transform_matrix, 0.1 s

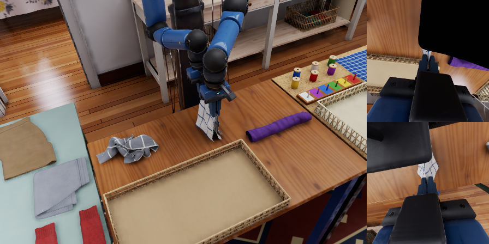R 397 -171 146, 20 0 -98, -5 -100 -1, 6. L 501 -176 143, 0 0 -100, 5 100 0, 8. Base. Camera 1200 -554 872, -67 24 -70, 40 91 -7
right matrix: 0.980 -0.045 0.196 0.397 -0.045 -0.999 -0.002 -0.171 0.196 -0.007 -0.981 0.146; gripper: 0.006
left matrix: -0.999 0.048 0.003 0.501 0.048 0.999 -0.002 -0.176 -0.003 -0.002 -1.000 0.143; gripper: 0.008
base: 0.000 0.000 0.000

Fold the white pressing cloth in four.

right matrix: 0.980 -0.045 0.195 0.396 -0.045 -0.999 -0.002 -0.171 0.195 -0.007 -0.981 0.148; gripper: 0.007
left matrix: -0.999 0.048 0.003 0.501 0.048 0.999 -0.002 -0.176 -0.003 -0.002 -1.000 0.145
